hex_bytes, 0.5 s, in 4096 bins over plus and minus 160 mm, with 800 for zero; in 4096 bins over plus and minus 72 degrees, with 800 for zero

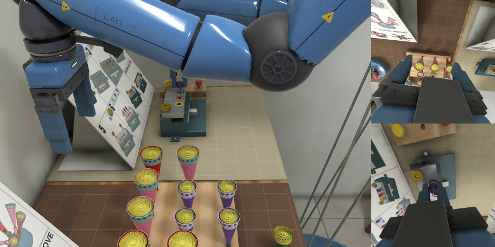R -41 453 914, 0 100 0, 100 0 -5, 20. L -196 303 470, 0 100 0, 12 0 99, 94. Base. Camera 1343, -3 55 84, 100 5 0

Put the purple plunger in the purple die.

7FC80481F800800800A38800800800800800800000800800800
